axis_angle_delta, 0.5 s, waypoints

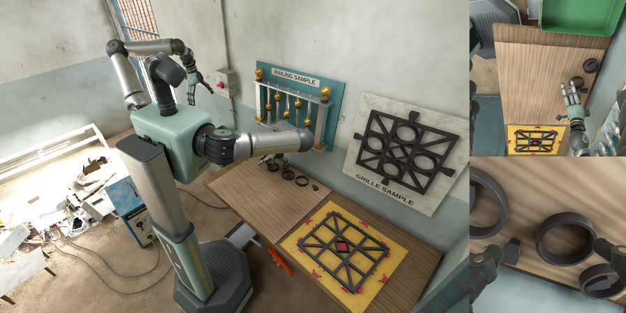R 570 -173 71, 16 7 -98, -38 92 1, 83, tips 0 -51 145, 23 102 129, 0 49 147, -23 102 129. L 444 246 488, 5 -17 -98, 98 -17 8, 126, tips 0 76 145, 23 -74 147, 0 -74 147, -23 -74 147. Base. Camera -403 -732 1058, 57 53 -63, 61 -78 -10

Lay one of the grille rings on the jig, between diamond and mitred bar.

right position: 1.7 3.3 -1.4; rotation: -0.09 -0.94 -0.32 0.9; gripper: 8.4; thumb: 0.0 0.0 0.0; index: 0.0 0.0 0.1; middle: 0.0 0.0 0.0; ring: 0.0 0.0 0.1
left position: 0.0 0.0 0.0
base: 0.0 0.0 0.0
